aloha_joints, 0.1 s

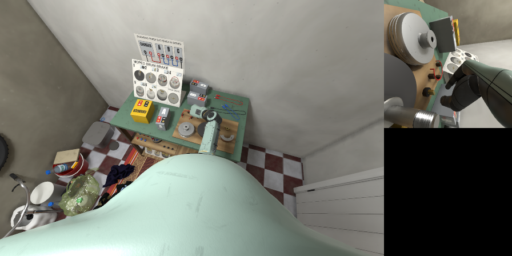R joints 11 17 71 51 -53 -120, 741 5 89, 69 -11 -72, 24 97 9, 11, tips 20 34 149, 20 77 150, 8 53 90, -13 49 80. Torso joints 763. Camera 98 5 930, 51 3 -86, 7 -100 0
[0.191, 0.300, 1.242, 0.890, -0.923, -2.086, 0.10, 0.020, 0.034, 0.149, 0.020, 0.077, 0.150, 0.008, 0.053, 0.090, -0.013, 0.049, 0.080, 0.763]

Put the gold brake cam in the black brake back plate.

[0.191, 0.302, 1.233, 0.893, -0.919, -2.092, 0.10, 0.020, 0.034, 0.149, 0.021, 0.078, 0.150, 0.008, 0.053, 0.090, -0.013, 0.049, 0.079, 0.763]
